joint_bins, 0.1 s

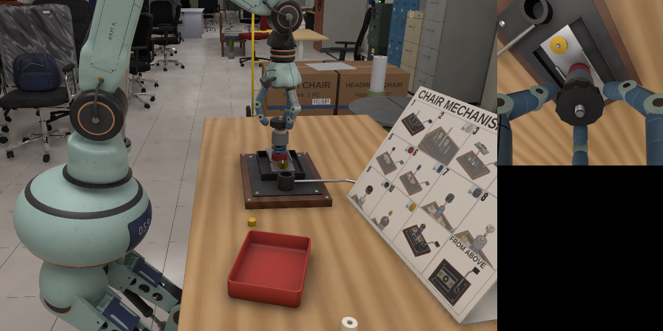R joints -17 3 108 -3 59 -111, 382 120 995, 0 1 -100, -64 77 1, 56, tips 0 -36 146, 32 19 146, -30 18 146. Torso joints 194. Base. Camera 454 -907 1304, -14 91 -39, 99 15 0

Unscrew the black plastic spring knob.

128 128 128 128 129 169 104 128 128 128 128 128 128 128 128 128 128 128 128 128
